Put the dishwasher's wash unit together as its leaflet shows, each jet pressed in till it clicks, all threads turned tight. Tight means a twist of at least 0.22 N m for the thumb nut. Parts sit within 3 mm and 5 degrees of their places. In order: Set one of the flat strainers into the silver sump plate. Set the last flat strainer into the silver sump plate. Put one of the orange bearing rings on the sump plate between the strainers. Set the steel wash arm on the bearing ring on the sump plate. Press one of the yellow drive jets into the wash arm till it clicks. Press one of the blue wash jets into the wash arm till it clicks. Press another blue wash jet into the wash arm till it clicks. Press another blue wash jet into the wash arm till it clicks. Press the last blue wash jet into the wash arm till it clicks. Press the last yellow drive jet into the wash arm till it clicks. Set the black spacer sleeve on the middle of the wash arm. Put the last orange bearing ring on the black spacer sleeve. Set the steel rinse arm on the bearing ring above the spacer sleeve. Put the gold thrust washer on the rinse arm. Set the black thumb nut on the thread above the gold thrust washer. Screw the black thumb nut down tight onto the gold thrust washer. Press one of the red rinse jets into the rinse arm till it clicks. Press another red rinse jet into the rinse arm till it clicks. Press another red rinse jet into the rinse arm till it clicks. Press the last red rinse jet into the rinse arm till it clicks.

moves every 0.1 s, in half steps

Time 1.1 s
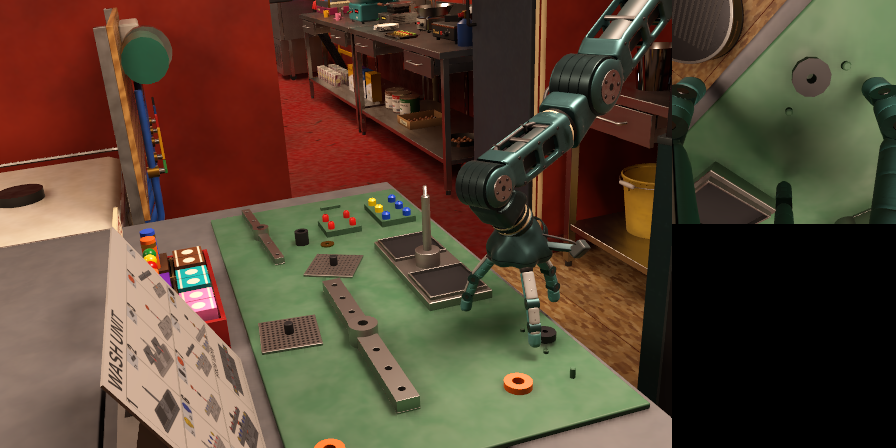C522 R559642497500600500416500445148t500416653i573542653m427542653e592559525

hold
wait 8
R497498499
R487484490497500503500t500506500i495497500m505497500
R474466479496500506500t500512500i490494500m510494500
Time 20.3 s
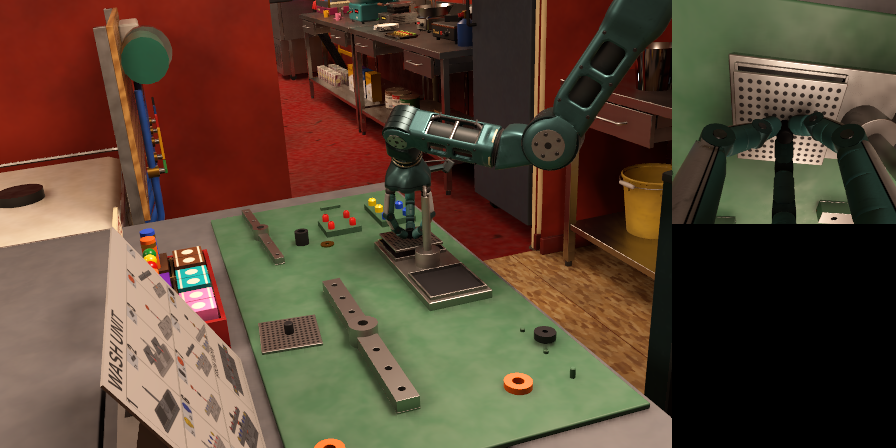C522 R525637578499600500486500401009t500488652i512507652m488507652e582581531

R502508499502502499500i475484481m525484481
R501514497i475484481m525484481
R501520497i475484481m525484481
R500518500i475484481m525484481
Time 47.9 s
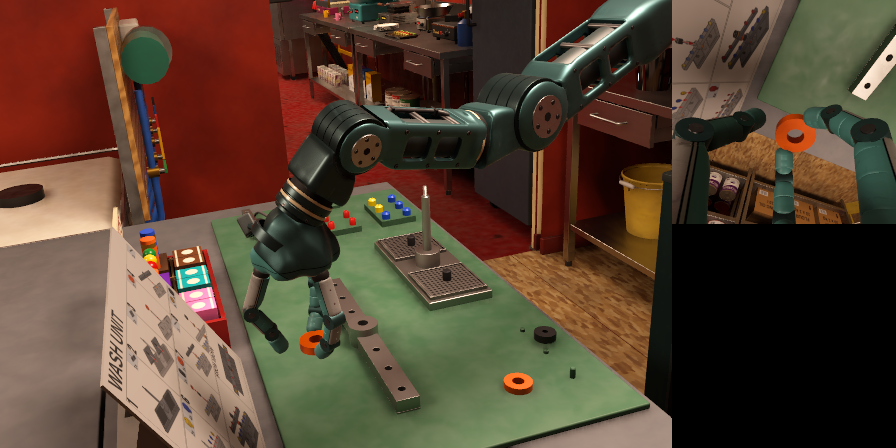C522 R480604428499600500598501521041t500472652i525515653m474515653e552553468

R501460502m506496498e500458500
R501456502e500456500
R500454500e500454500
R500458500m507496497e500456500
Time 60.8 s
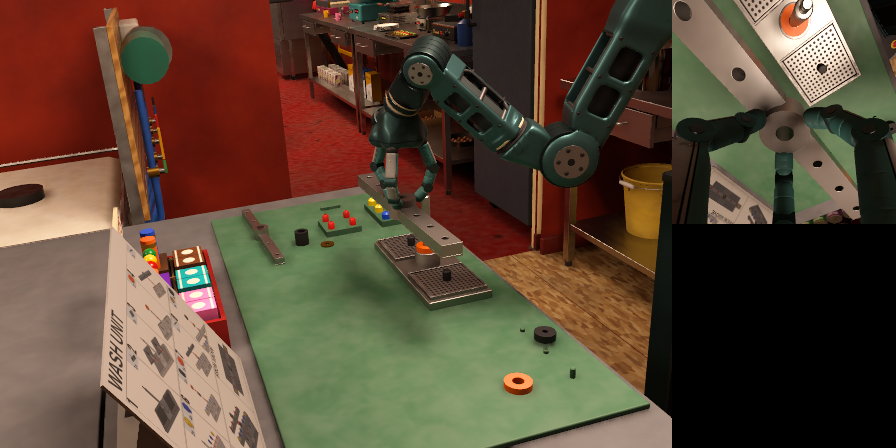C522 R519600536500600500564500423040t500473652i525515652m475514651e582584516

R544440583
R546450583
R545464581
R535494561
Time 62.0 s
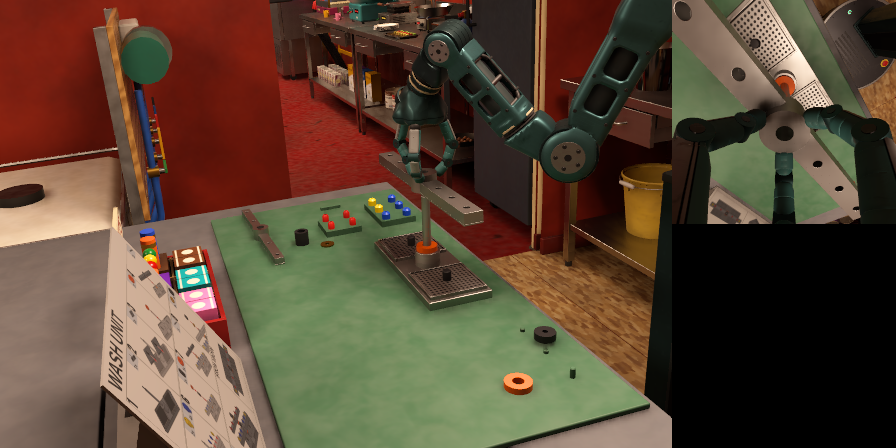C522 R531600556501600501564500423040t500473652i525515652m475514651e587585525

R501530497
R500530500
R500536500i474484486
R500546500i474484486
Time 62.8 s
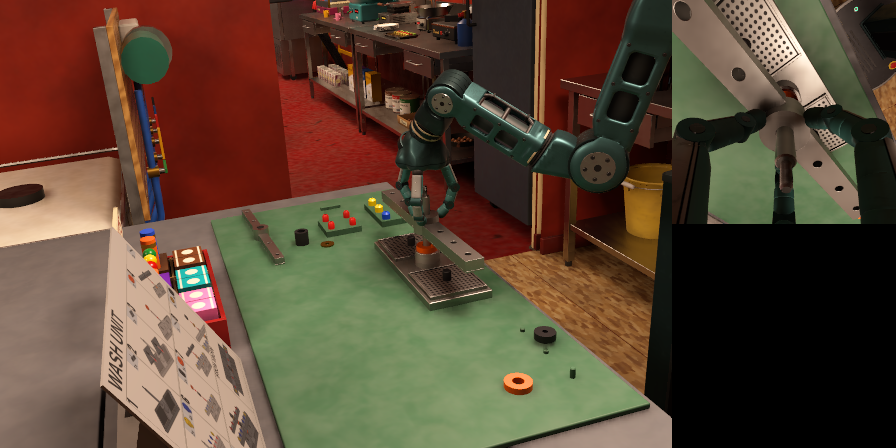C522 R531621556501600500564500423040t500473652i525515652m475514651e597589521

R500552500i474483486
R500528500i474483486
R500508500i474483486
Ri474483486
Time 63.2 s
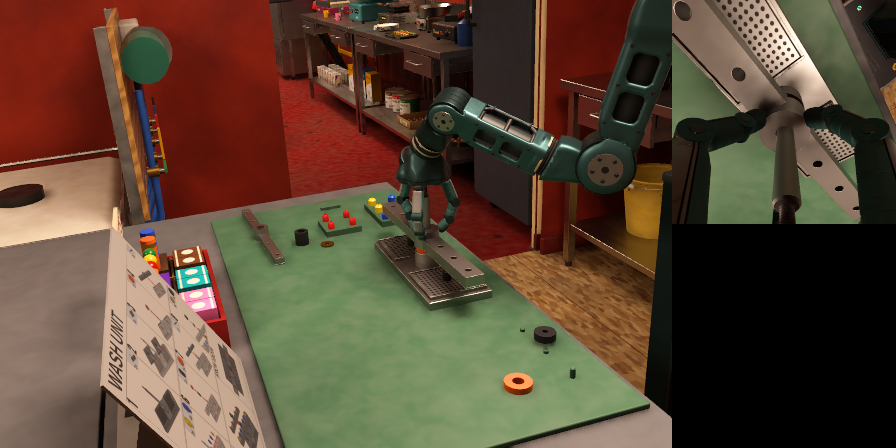C522 R530627556501600501564500423040t500473652i525515652m475514651e600590520

Ri475483486
R502500499t500515494i480487491m519490492
Rt500505498i493495498m507496498
Rt500499500i501500500m499500500
Rt500499500
Rt500499500i501501500m499501500
Rt500498500i502501500m498501500
Rt500497500i503502500m497502500
Rt500497500m496502500
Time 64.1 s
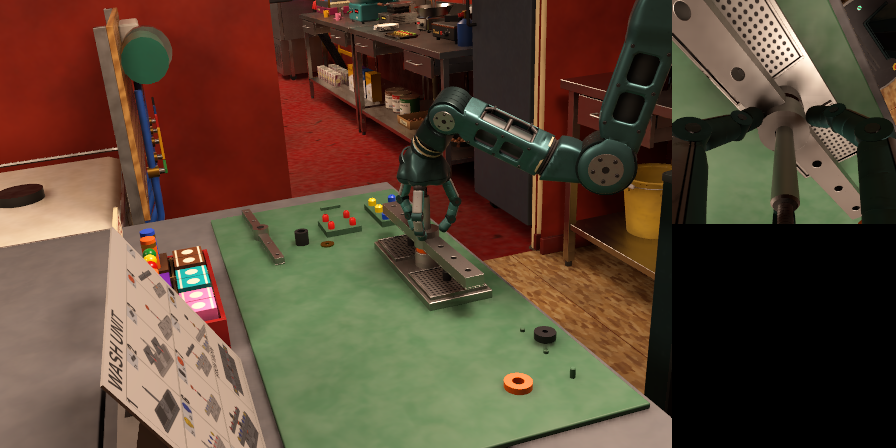C522 R531627556501600501564500423047t500469652i528516652m473516652e600590520

Rt500497500
hold
Rt500499500m498501500
Rt500501500
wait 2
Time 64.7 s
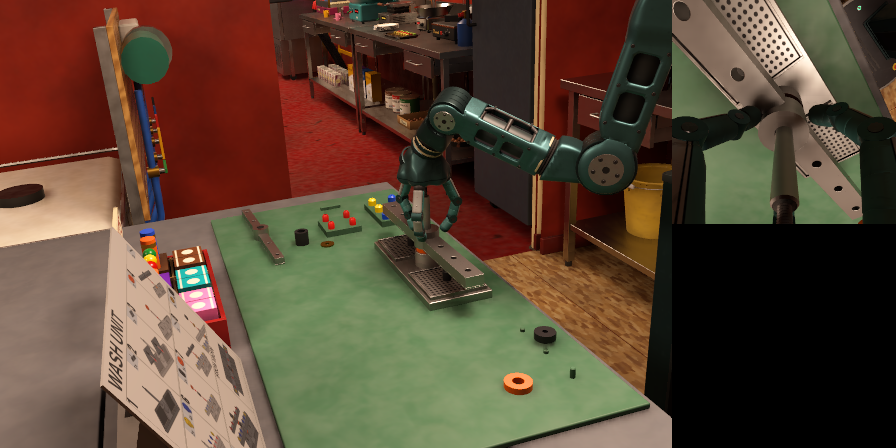C522 R531627556501600501564500423052t500467652i530517652m469518651e600590520

R500480500t500493500i504503500m494503501
R498458501t500491500m493504501
R498436501t500493500i504502500m496502501
R498424501t500498500m499500500
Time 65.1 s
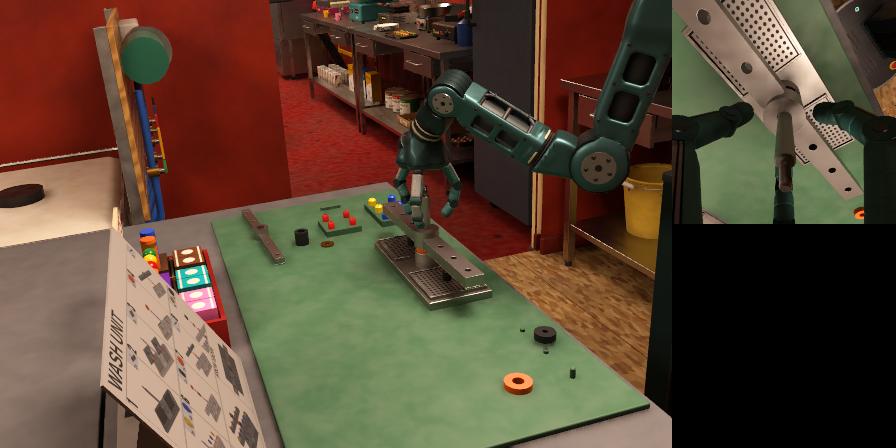C522 R531617556500600501564500423064t500459652i534520653m464521653e598589521

R499418498m501499500
R499420498
R500430500
R500444500
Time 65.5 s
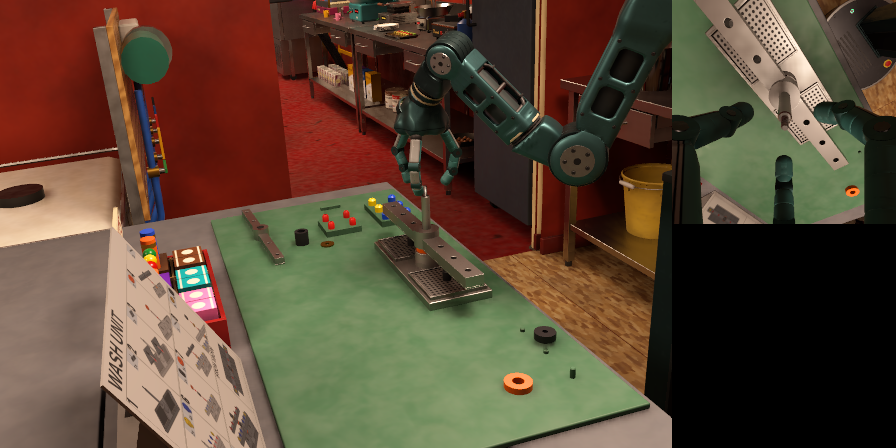C522 R531602556500600501564500423064t500460652i535520653m465520652e590587524

R500468500
hold
R500500500498500501500
R500500500
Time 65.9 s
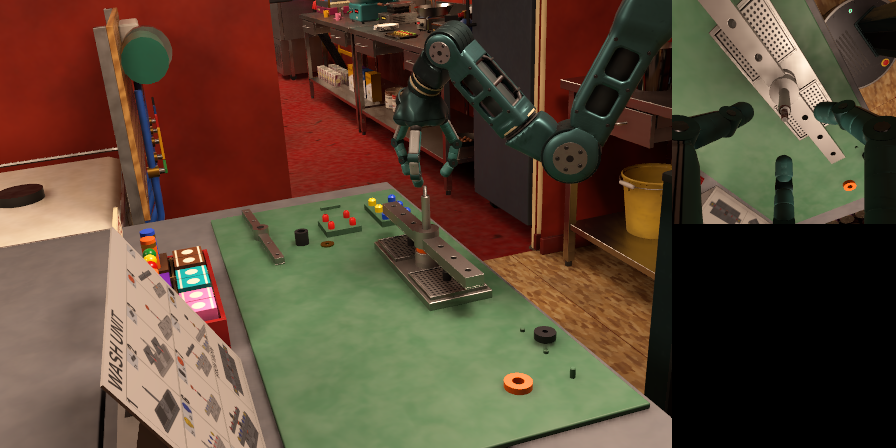C522 R530599556500600500564500423064t500460652i535520653m465520652e588585525

hold
hold
B499500496
B496500489
B493500479
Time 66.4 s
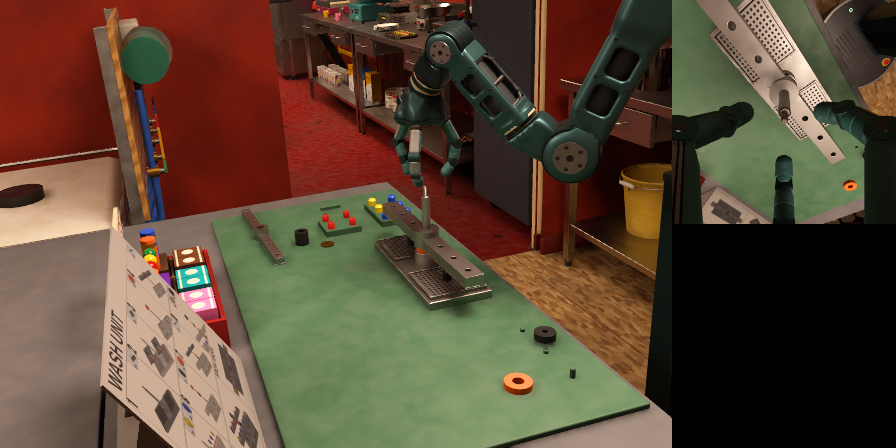C522 R531599557500600500563500422064t500460652i535520653m465520652e588585526

B490500470
R504498505 B488500462
B485501454
B482501447
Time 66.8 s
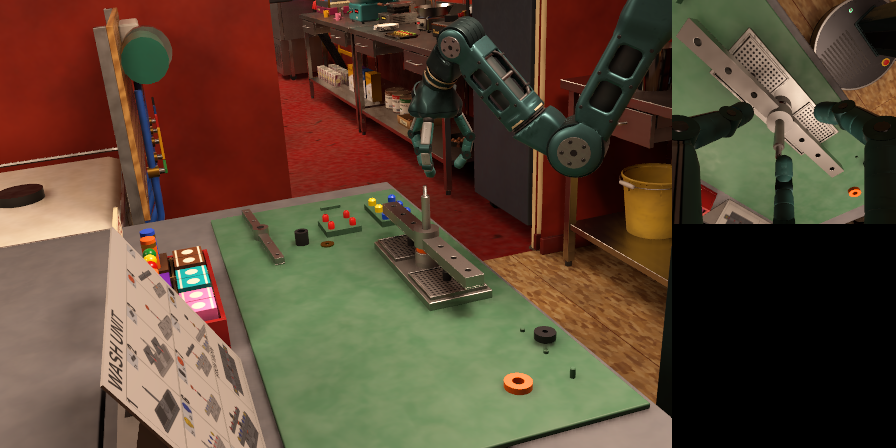C522 R540599570500600500555500416064t500460652i535520653m465520652e593585533

B480501441
B478501436
B477502429
R503500501 B475502423
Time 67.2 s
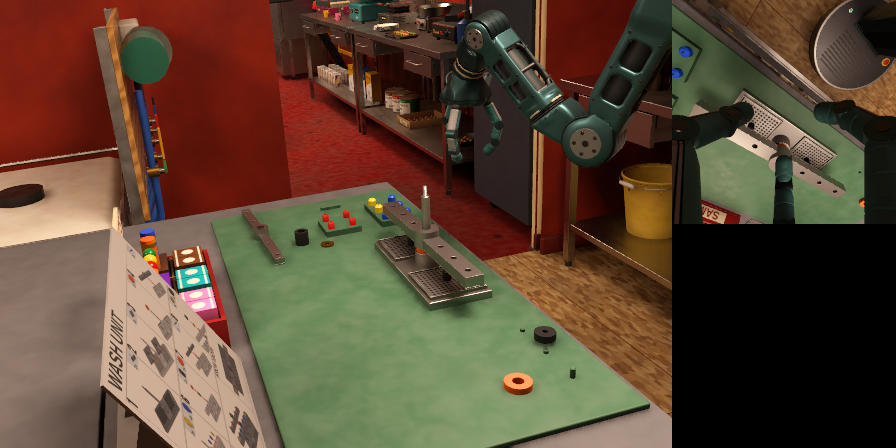C522 R559599590500600500538500408064t500460652i535520653m465520652e604585543

B473502420
B472502419
B471502415
B471503413
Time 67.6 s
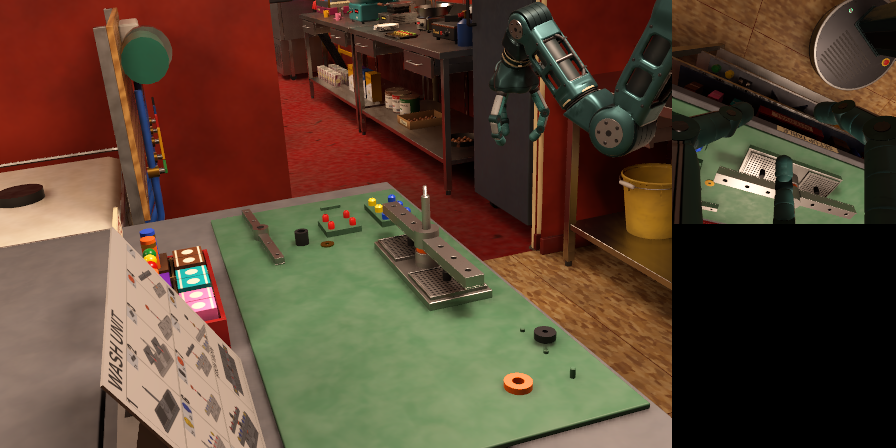C522 R588599610500600500516500401064t500460652i535520653m465520652e621585554

B471503413
B471503413
B472503417
B472503417
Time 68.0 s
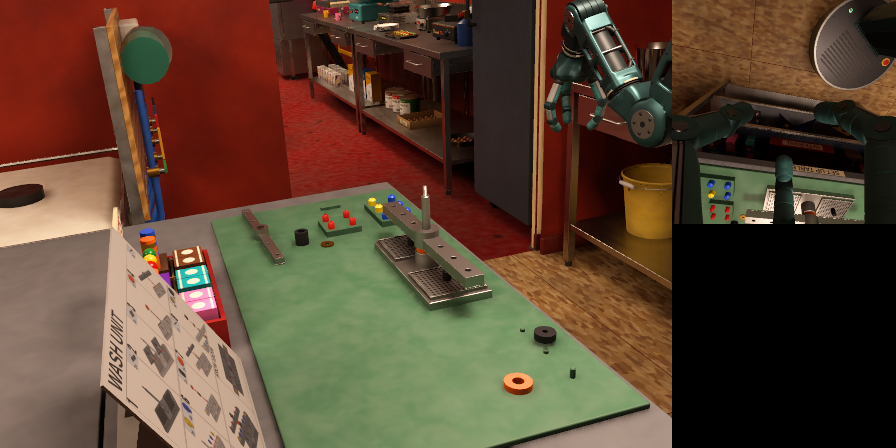C522 R623599624500600500490500400064t500460652i535520653m465520652e641585561

B473502421
B474502425
B476502429
B478502432
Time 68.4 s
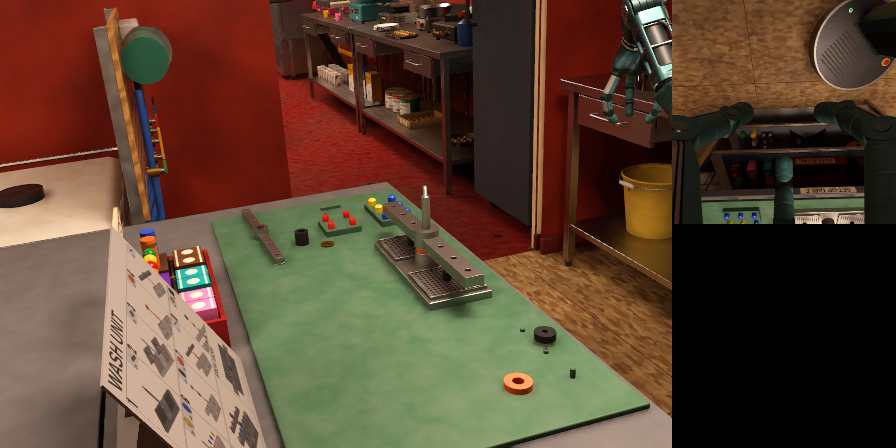C522 R657599627500600500469500405064t500460652i535520653m465520652e660585562

B480502439
B482502445
B484501453
R496500500 B487501461
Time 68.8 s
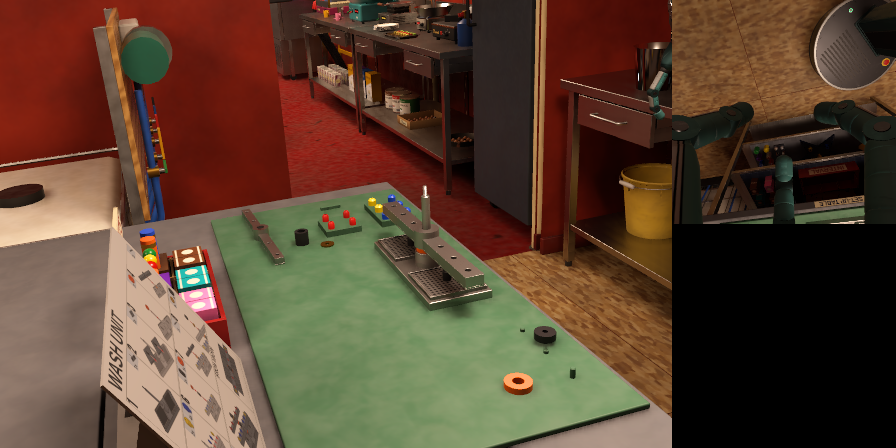C522 R681599625500600500454500411064t500460652i535520653m465520652e674585561

B490501468
B492501475
B495501485
R498500501 B499501493
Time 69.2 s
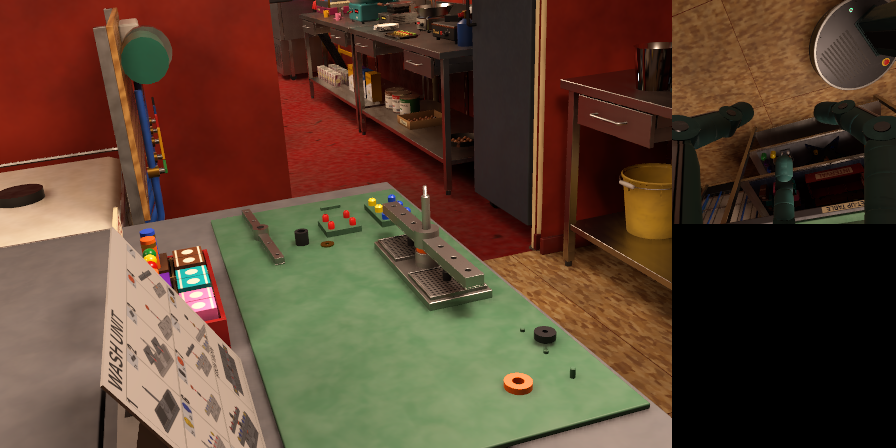C522 R691599623500600500448500415064t500460652i535520653m465520652e679585559

B506501498
B516501498
B529501497
B540500493
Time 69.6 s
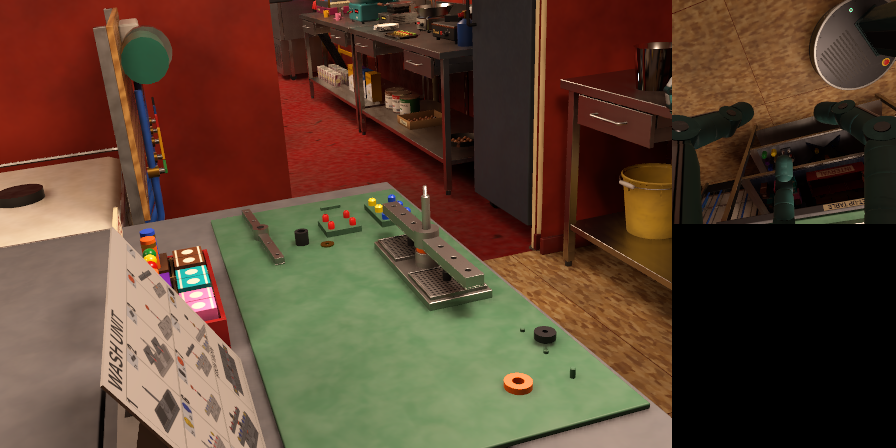C522 R686599627500600500448500414064t500460652i535520653m465520652e675585563

B550500491
B558500492
B564500494
B568499494
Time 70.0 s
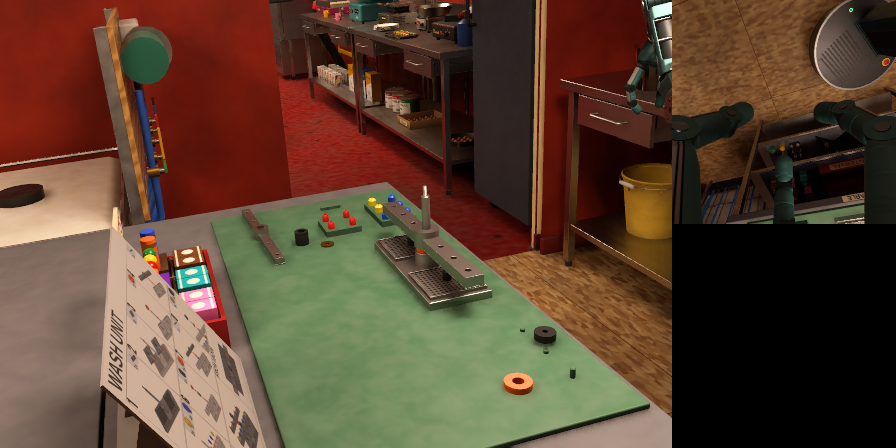C522 R670599644500600500448500415064t500460652i535520653m465520652e659585580

B570499494
B569499495
B567499496
R500500500 B562499496
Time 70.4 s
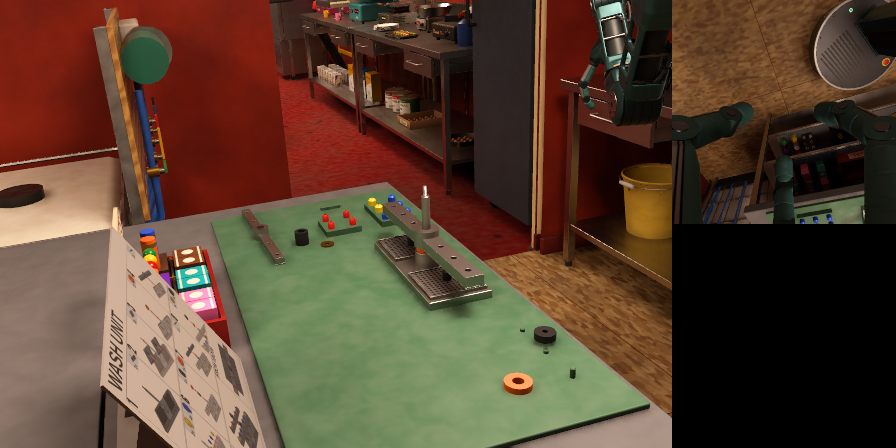C522 R651599664500600500447500415064t500460652i535520653m465520652e640585600

B555499497
B545499498
B535499499
B524499500
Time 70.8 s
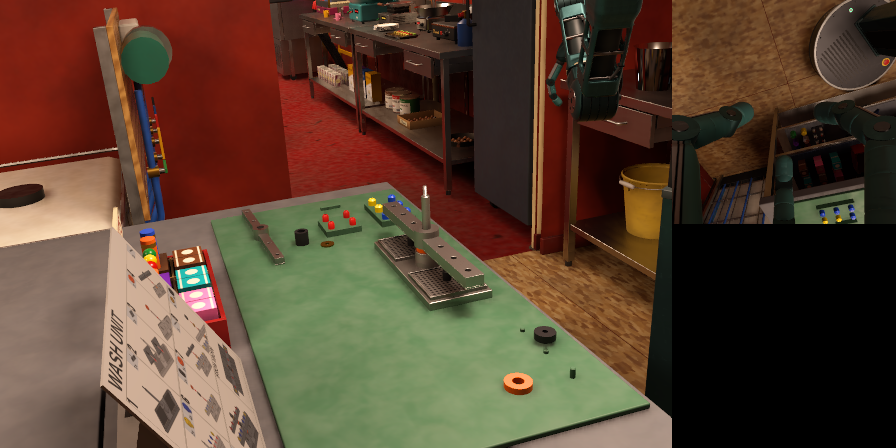C522 R638600679500600500446500416064t500460652i535520653m465520652e627585615

B513499501
B504499506
B503499517
R503498497500500500500 B506499532
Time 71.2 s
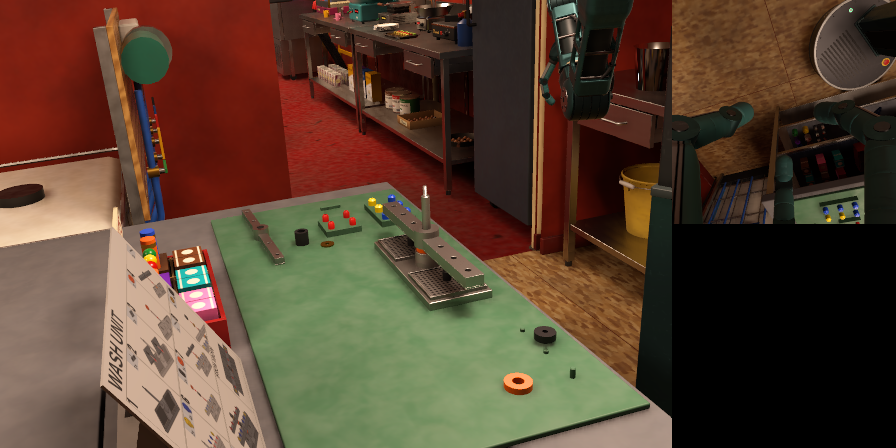C522 R635599681500600500448500415064t500460652i535520653m465520652e623585617

R497500499 B510499546
R491502504 B512500558
B515500568
B516500575
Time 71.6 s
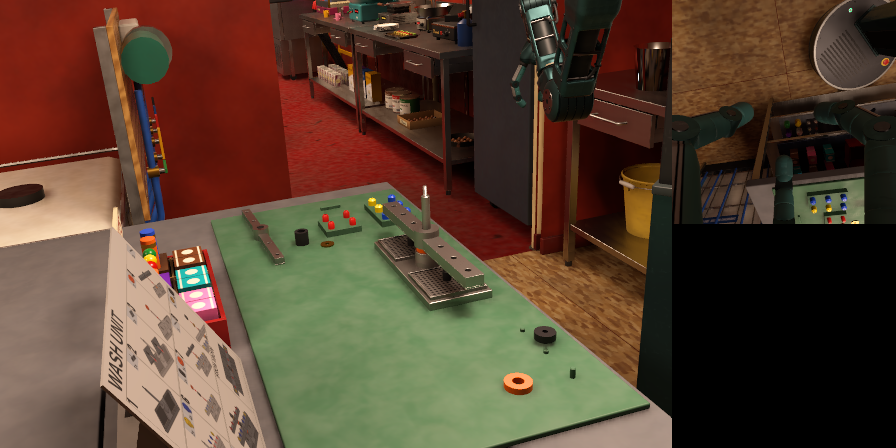C522 R614599683500600500461500408064t500460652i535520653m465520652e613585618

B517500578
R501498497 B517500581
B518500581
B516500577
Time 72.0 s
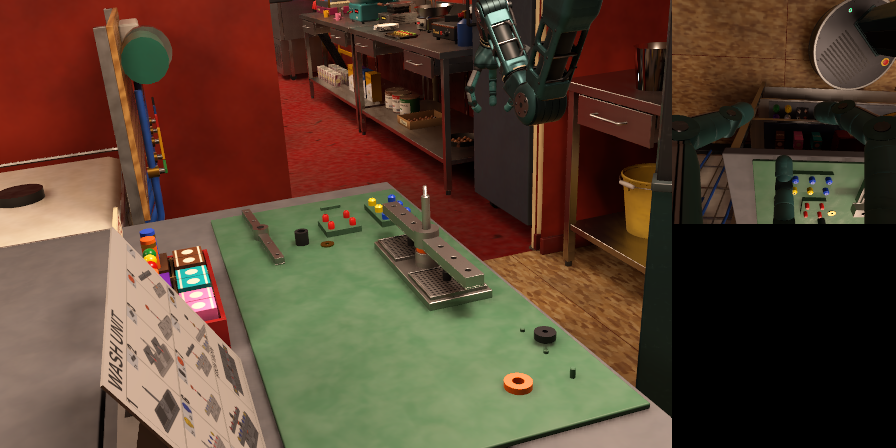C522 R585599680500600500482500402064t500460652i535520653m465520652e597585616

B515500570
B513500561
B511500548
B507500535
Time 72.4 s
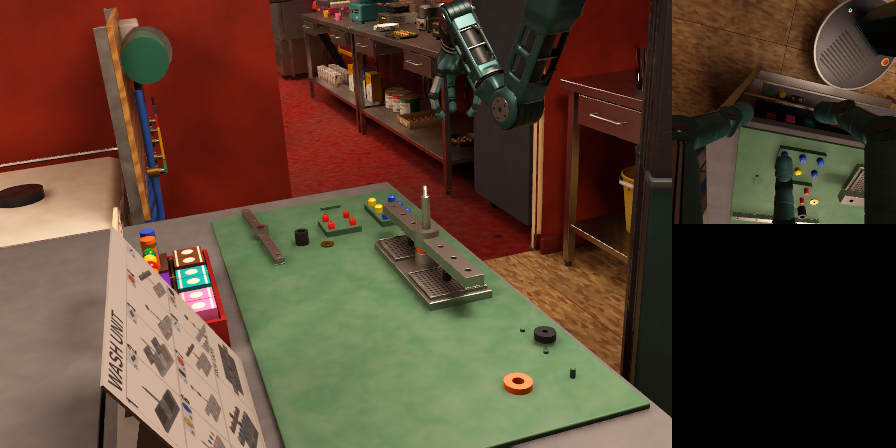C522 R562599673501600500499500400064t500460652i535520653m465520652e586585612

R504500500 B504500519
hold
R505500502
hold
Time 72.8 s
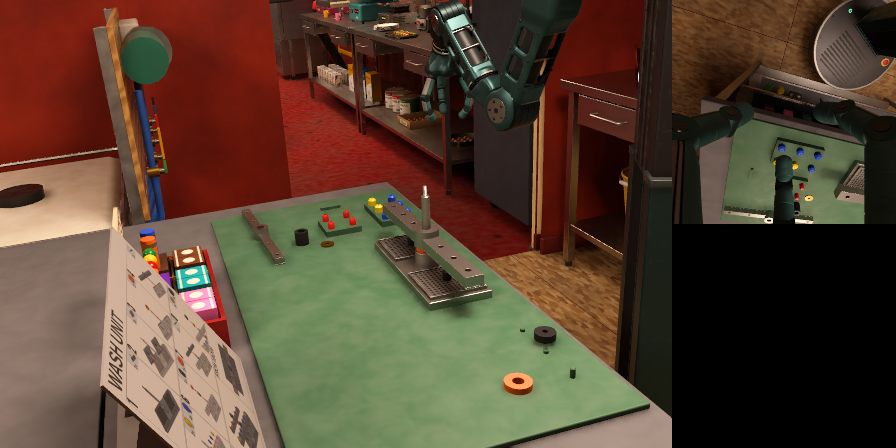C522 R558599671500600500503500400064t500460652i535520653m465520652e584585611

hold
hold
hold
hold
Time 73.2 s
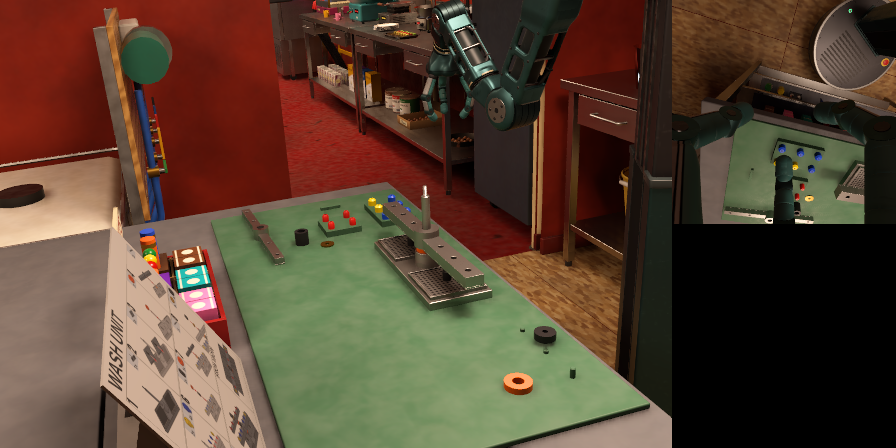C522 R558599671500600500502500400064t500460652i535520653m465520652e584585611

hold
R486512487500502500500t500502500i497499500m502499500
R467526473500504500500t500508500i493496500m507496500
R445540456500506500500t500511500i489494500m510494500
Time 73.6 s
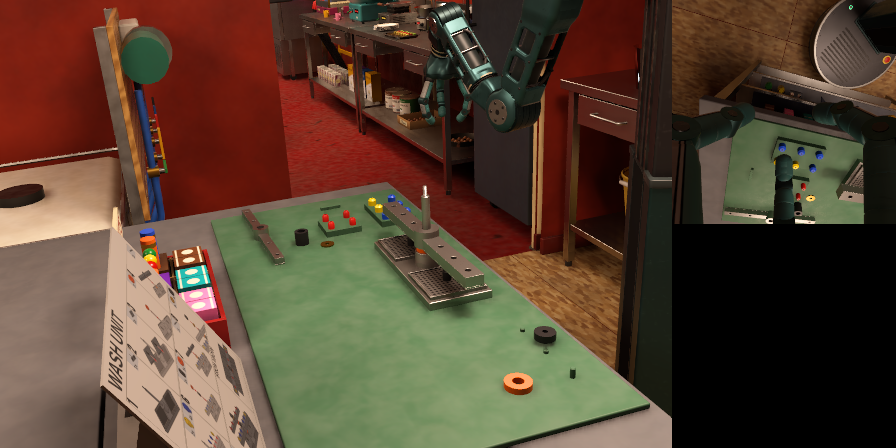C522 R556602669500600500501500400058t500463652i532519653m467519652e584586609

R434548446500506500500t500511500i490494500m510494500
R425554441500508500500t500502500i496498499m504498499
R424558439500508500500t500509497i487493495m513493495
R424558439500508500500t500503500i498499500m503498500
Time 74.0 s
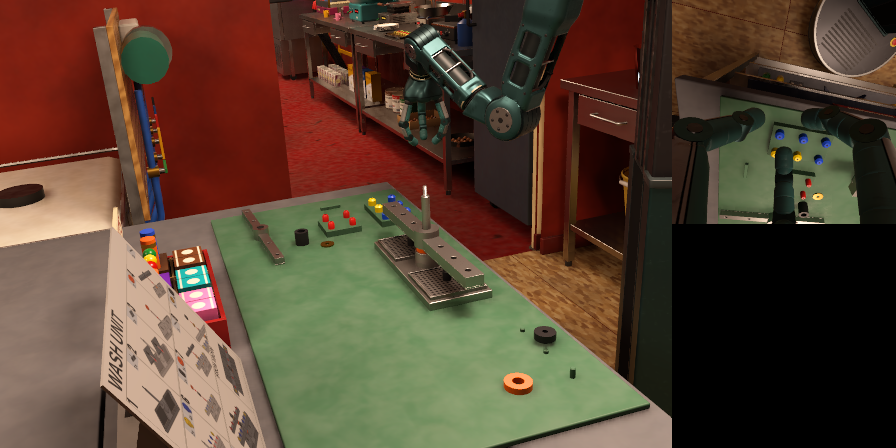C522 R541612657501600500496500400036t500472652i522513651m477513651e582588601

R424558439500508500500t500507498i492495497m508495497
R424556439501508502500t500498501i504502502m497502502
R422556440499508503500t500502500i496498499m504498499
R425554441499508503500t500498502i505503502m496502502
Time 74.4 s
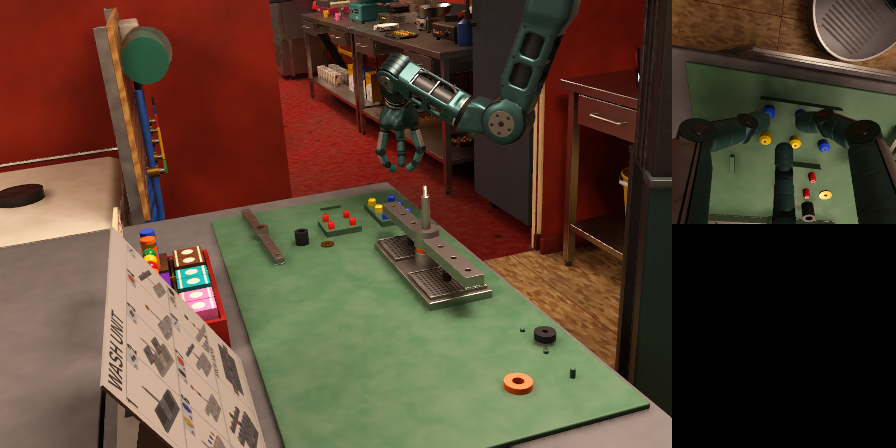C522 R525624644501600500490500401028t500476651i519511651m481511651e578588596

R428552442498508501500
R440544451500506500500t500498501m496502502
R457532464501506502500
R477516482
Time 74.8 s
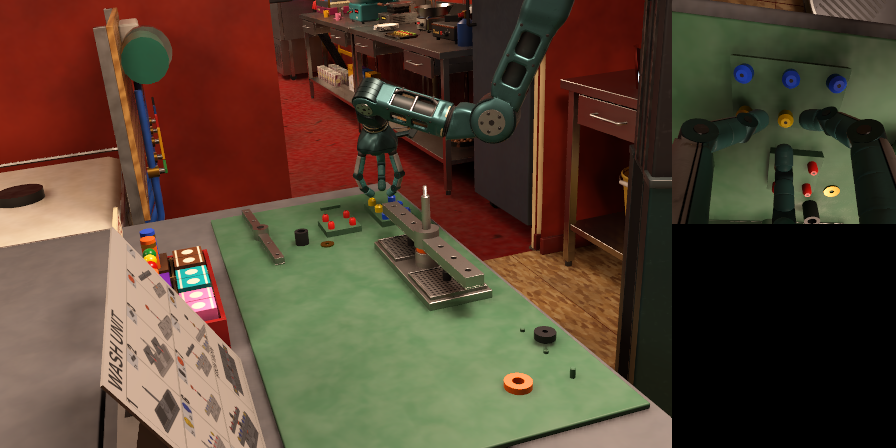C522 R513634634501600500485501401034t500475652i522513652m478513652e571586594

R492506492
hold
hold
R501514502
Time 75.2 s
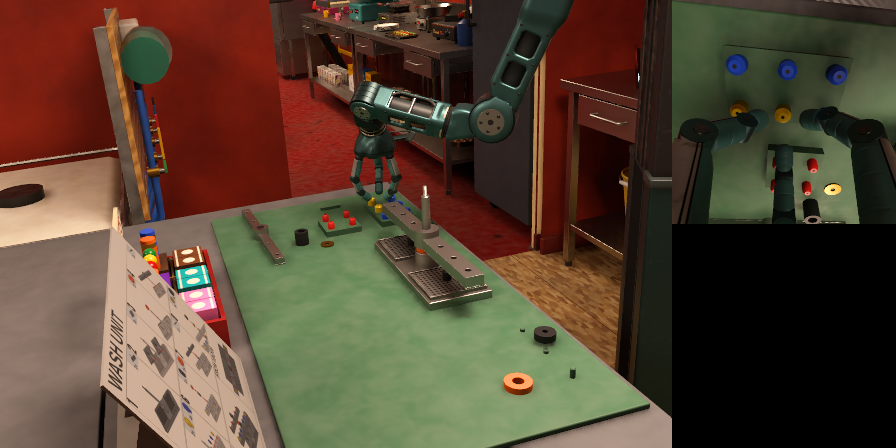C522 R512634633500600500484500401034t500475653i522513652m478513653e571586594

R501528502497500499500t500503500i498499500m503498500
R501536502t500505500i496498500m505497500
R501534502t500505500
R501522502t500505500i496498500m505497500
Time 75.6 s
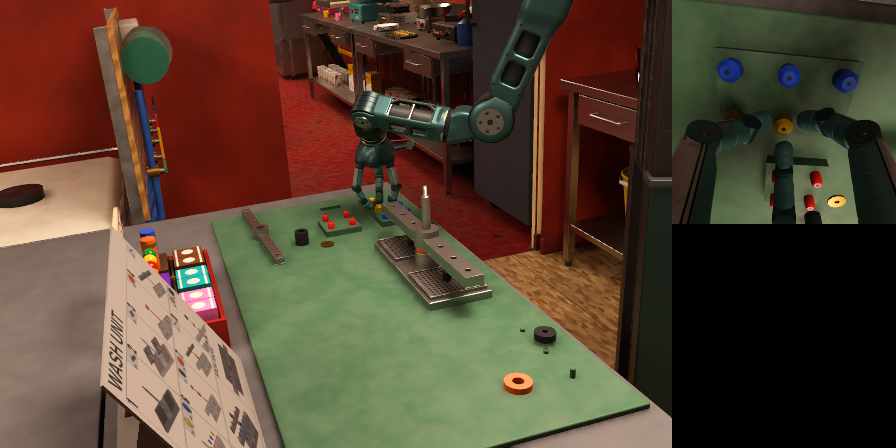C522 R512641634500600499484499401026t500479653i519511652m482510653e571586594

Rt500505500i496498500m505497500
R500500500t500505500i496498500m505497500
Rt500505500i496498500m505497500
Rt500500499i496498500m501499499
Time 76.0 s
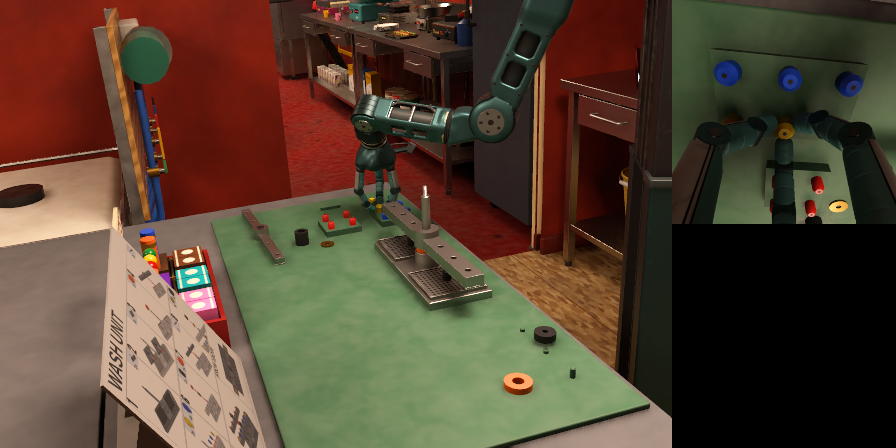C522 R512642634500600499484499401017t500484653i515509652m486508653e571586594

Rt500502499i499500500m503498499
Rt500508497i492496496m510494495
Rt500514494i486492491m517490490
Ri486492492
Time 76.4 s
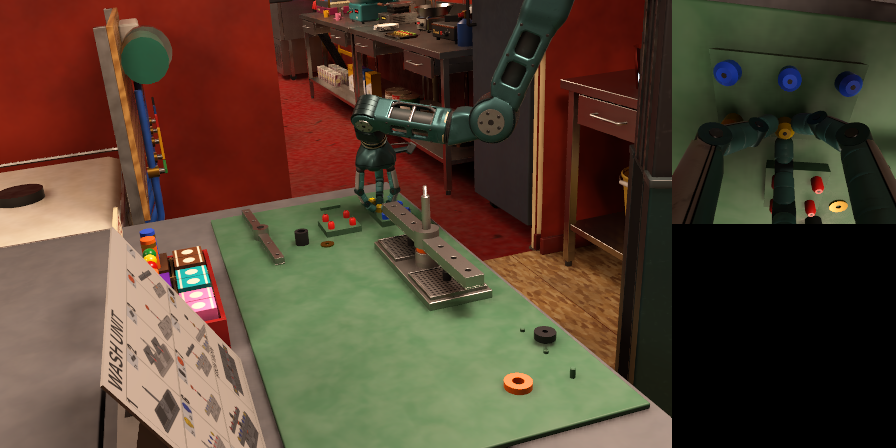C522 R512642634500600499484499401014t500485653i514508652m487507653e571586594

Rt500512494
Rm515491491
hold
hold
R500476500500496500500
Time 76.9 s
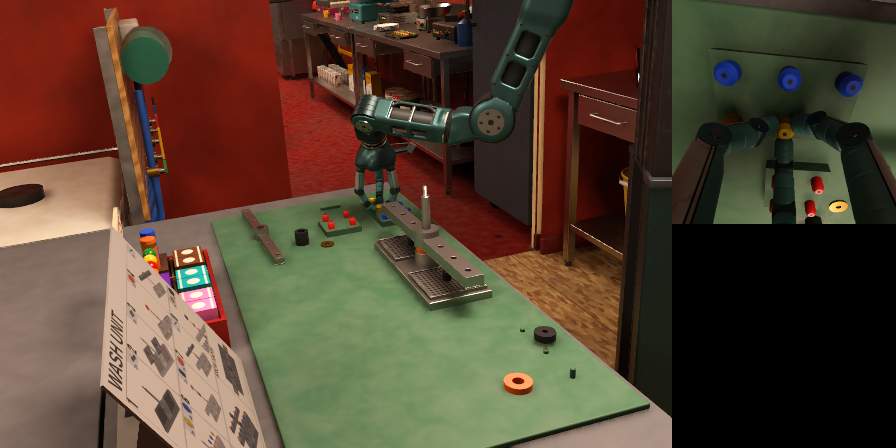C522 R512642634500600499485499401013t500485652i514508652m487507653e571586594

R500452496500492500500
R499430477500484500500
R496422454500474500500i486492492m516490490
R494428429500468500500
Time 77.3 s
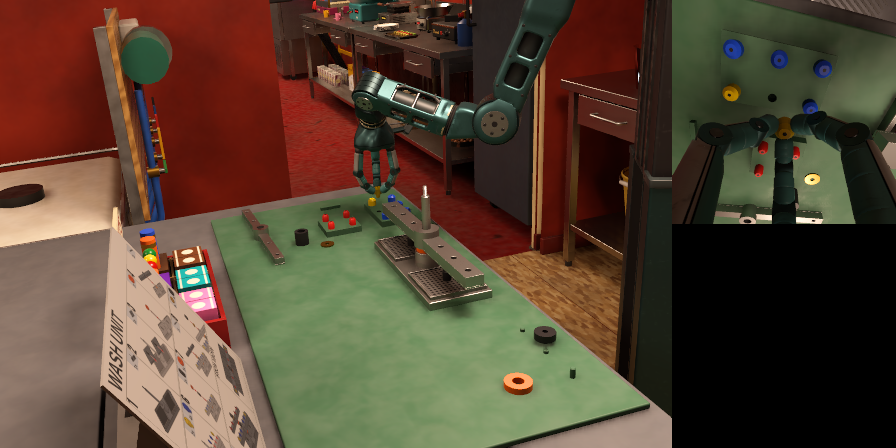C522 R511627628500600500499500400013t500485652i514508652m487507653e572586592

R492442410500468500500t500514493i484491491m518489489
R492460399500468500500t500515492i483490489m520488487
R490472394500468500500t500516491i482489488m521488486
R489480392499466498500
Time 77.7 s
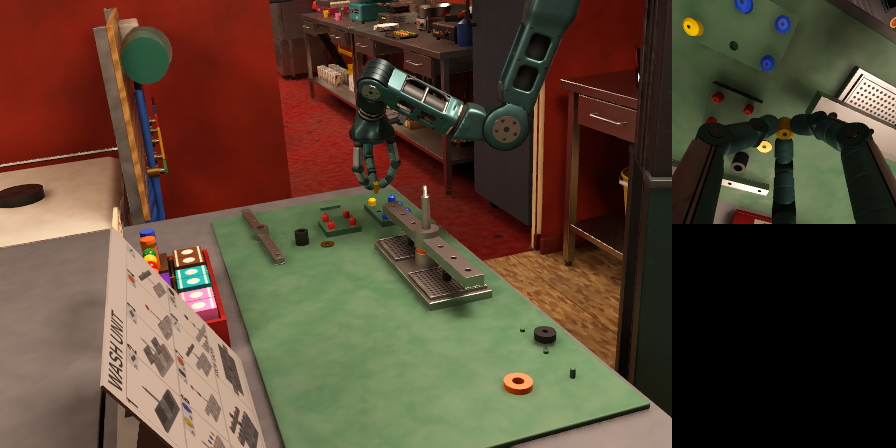C522 R509619607500600501521501402013t500486652i514508651m487507652e574588586

R491486391499466498500i482489489
R492492388499468498500
R492494388498468501500
R494494389498468501500
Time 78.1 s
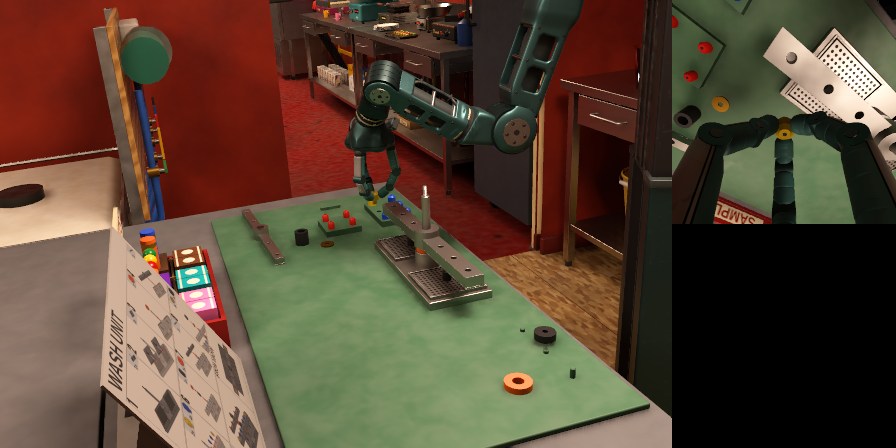C522 R508617584500600501544501410013t500486652i514508651m487507652e574588579

R499494390498466501500
R505494389499466498500
R510494391499468498500
R517494391497468499500
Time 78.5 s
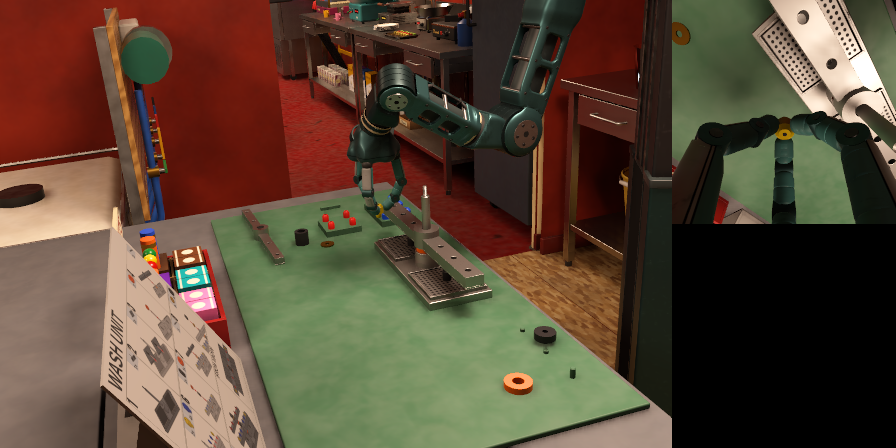C522 R509616561501600501564500423013t500486652i514508651m487507652e574587572

R525494394498468501500
R536492396498468501500
R547492400500468500500t500513493i485491491m518489489
R558492406499466498500t500511495i488493494m515491492
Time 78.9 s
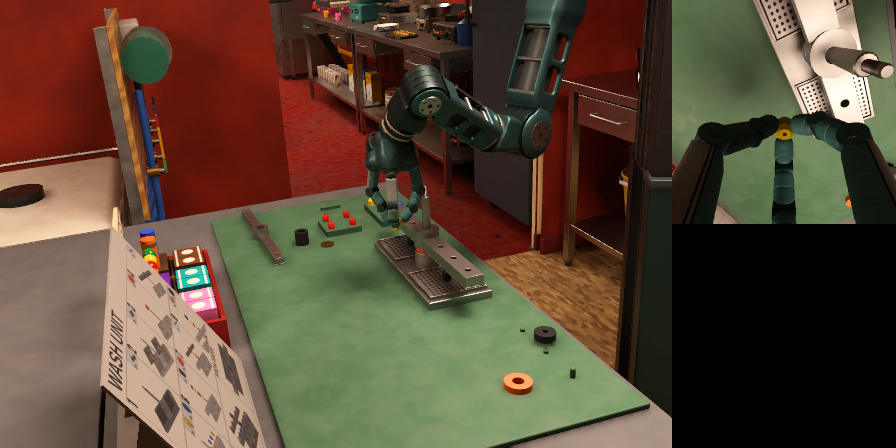C522 R517615540500600502580501440013t500485652i514508651m487507653e577587565

R568492415499466498500i487492493m516490491
R575494420497468499500t500512494
R579496425497468499500t500514493i484491491m518489489
R581500429499468498500t500512494i486492492m516490490
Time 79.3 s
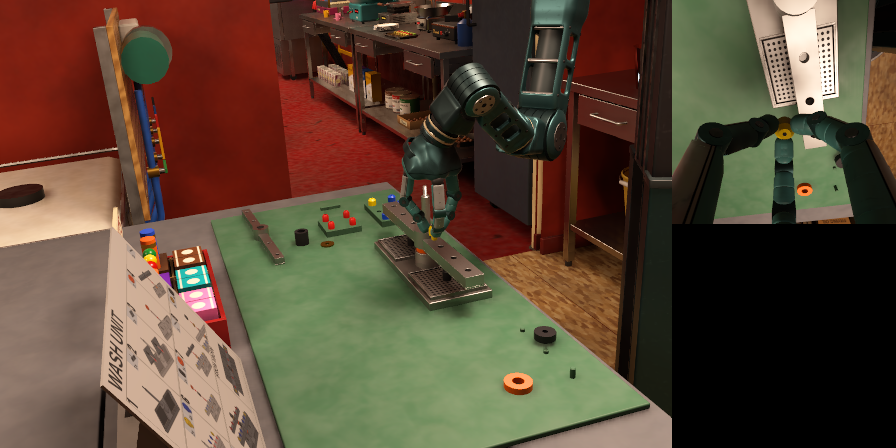C522 R533613523500600501592500460013t500485652i514508652m487507653e584588562

R577504435499470498500m516490490
R557518450499476498500i487493493m515490491
R534528468499486498500i486492492m516490490
R515522485499494498500i487492493m515490491
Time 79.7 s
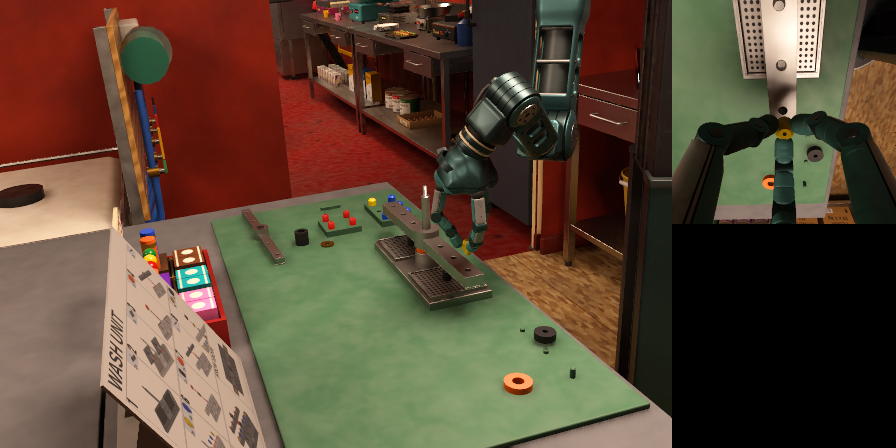C522 R543617514501600502597500474013t500485652i514508652m487507653e589588561

R503508497i487492493m515490491
Ri487492493m515490491
hold
R500502500t500514493i485491491m517489489
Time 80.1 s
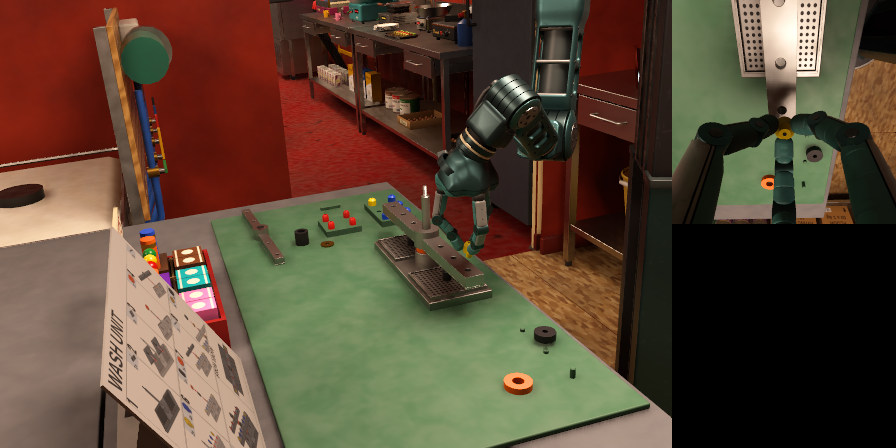C522 R543618514501600501597499474013t500485652i514508652m487507653e589588561

R497516499t500519490i479487486m523485484
R496530500t500519489i478487485m524485483
R496532500m524485483
R498526501m524485483
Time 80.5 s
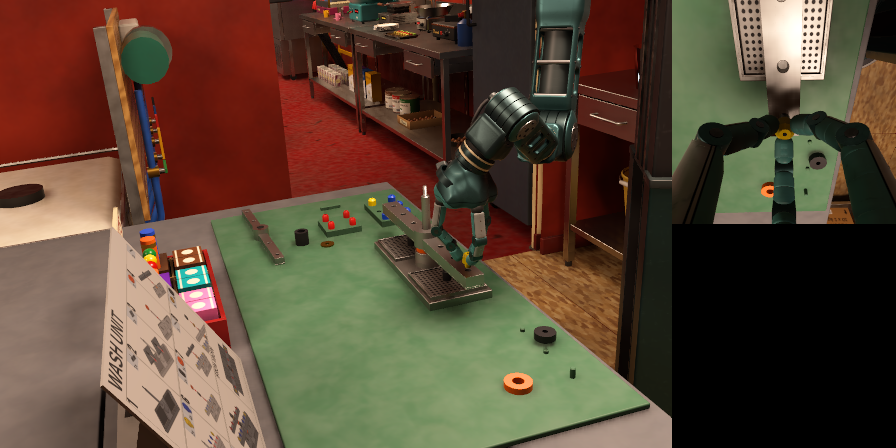C522 R543623514501600501597499474013t500486652i513508651m488507653e589589562

R500522500
R500522500498500501500
R500524500
R500528500
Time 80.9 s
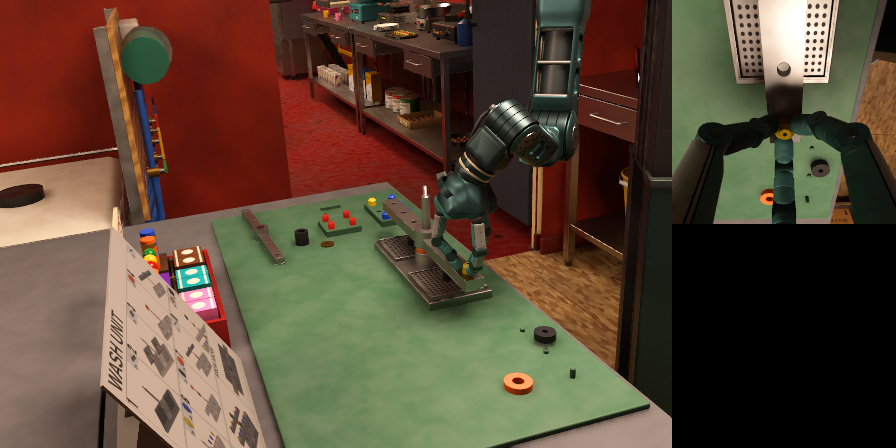C522 R542627514501600500597500474012t500486652i513508651m488507652e590589564

R500530500
R503536501t500521488i476486483m527483480
R503536501t500524486i473484480m530483477
R503530501t500526485i470483478m532481474
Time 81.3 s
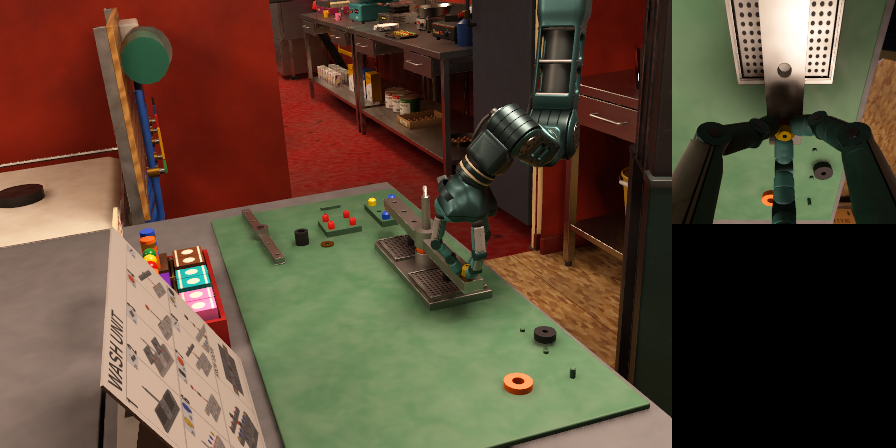C522 R542629514499600499597501474012t500486651i513508650m488507652e590589564

R503518501
R503504501
R503492501
R501482502
